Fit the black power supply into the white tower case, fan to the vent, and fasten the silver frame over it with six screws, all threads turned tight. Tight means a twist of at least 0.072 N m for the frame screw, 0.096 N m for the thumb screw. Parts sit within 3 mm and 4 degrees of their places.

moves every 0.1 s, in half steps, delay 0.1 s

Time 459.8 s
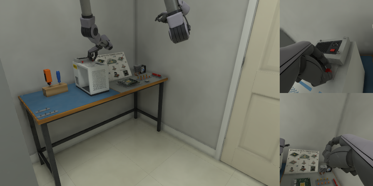C522 R535501596448579532482453587000t533578595i526610621m505540564r489538558l473536555e551508487 L392577648488599512592515464005t515463624i521441626m505445625r488459557l473461552e412512557

L502500499489616513500r500499498
L502500499489616513500
L502500499487616514500
L502500499488614516500
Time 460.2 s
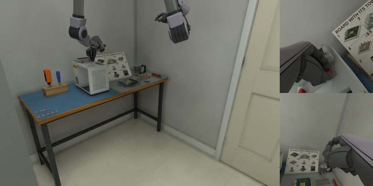C522 R535501596448579532482453587000t533578595i526610621m505540564r489538558l473536555e551508487 L392577648488599512543516411005t515462624i521441626m505444626r488458556l472461551e397511542

L502500501491602513500
L504500499492590510500
L502500499490584511500
L502500499490584511500
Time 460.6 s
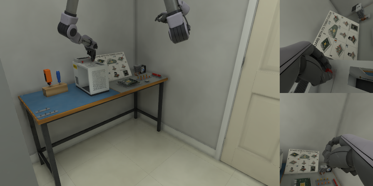C522 R535501596448579533483453586000t533578595i526610621m505540564r489538558l473536555e551508487 L392577648488598513469509405005t514463624i521442625m505444626r488458556l472461551e383507542

L504500499489586511500t502491497i499508498r500499500l500499499
L504502499489588511500t502493498i499506498m500505497
L503502497487594512500
L501500498487602512500t502491497m500503498
